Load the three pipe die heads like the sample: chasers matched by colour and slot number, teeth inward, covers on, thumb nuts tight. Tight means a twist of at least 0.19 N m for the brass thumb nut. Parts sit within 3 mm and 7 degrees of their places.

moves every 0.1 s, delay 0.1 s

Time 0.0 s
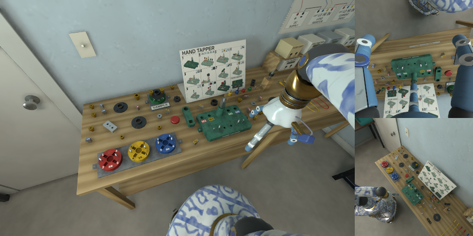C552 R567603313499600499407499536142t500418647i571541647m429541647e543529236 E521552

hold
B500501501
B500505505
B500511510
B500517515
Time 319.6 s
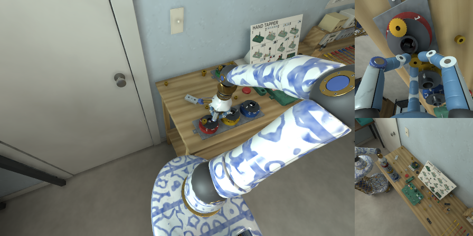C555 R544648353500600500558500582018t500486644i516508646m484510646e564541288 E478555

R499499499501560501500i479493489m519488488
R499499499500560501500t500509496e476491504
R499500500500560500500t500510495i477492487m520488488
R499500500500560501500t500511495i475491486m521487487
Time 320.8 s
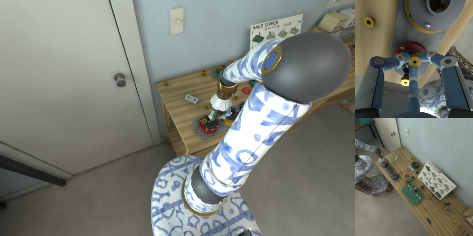C555 R544648354500600500522500402019t500484645i517509646m485507645e541533292 E478555

hold
hold
R499499499499499500500t500508496i483494492m515494493
R498498499499498500500t500503499i494498498m505498498
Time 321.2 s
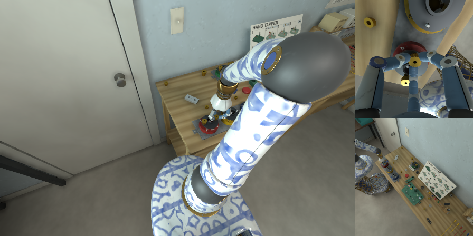C555 R544648355500600501521501402019t500484645i517509646m485507645e541533292 E478555

R498498499500497500500t500499500i501500500m499500500
R499498499500494500500t500499500i501501500m499500500
R499498499500488500500t500498499i501501499m498501499
R499499499500480500500t500498499i501501499
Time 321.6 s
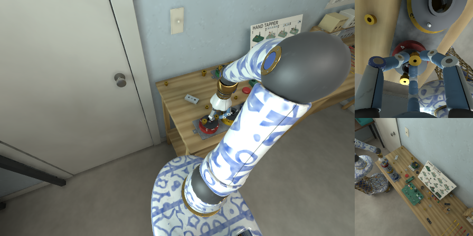C555 R544648354501600500525500403022t500482645i519510647m484508646e541532292 E478555

R499500499499465500500t500496500i502502499m497502500e508502498
R499500499499450500500
R500500500499444500500i502501500e514503497
R500500499500443500500i501500500
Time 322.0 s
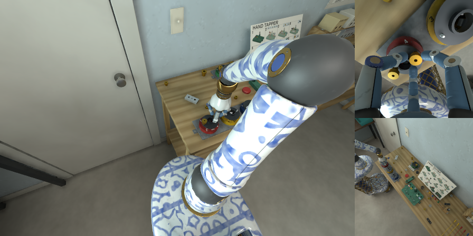C555 R544648354500600500568500427028t500479645i521512646m481509645e544533291 E478555

R500500499500443500500t500498501m498502501e518505496
R500500499500443499500t500497501
R501500499499443499500i500501501m498502501e523508496
R501500499499443500500t500498501
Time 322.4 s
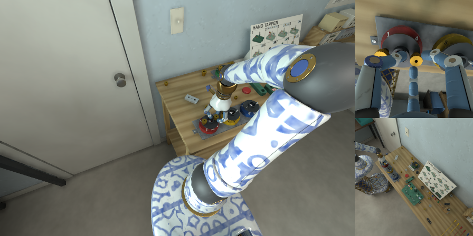C555 R544648354501600500599499513032t500476646i522512646m479511646e550535289 E478555

R502500499499443500500m499501500e528512495
R501500499500443500500m499501500
R501500500500443500500e531516497
R501500500499443499500
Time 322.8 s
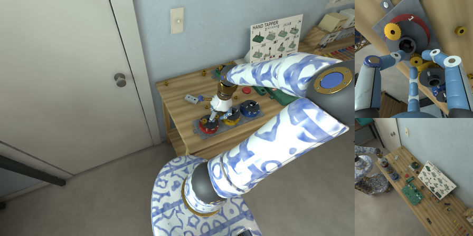C555 R544647353500600500555500583034t500475647i522513647m478512646e562539287 E478555

R501500500499443499500e531522499
R501500500499443499500
R501500501500443500500
R501500501499443500500e527525502
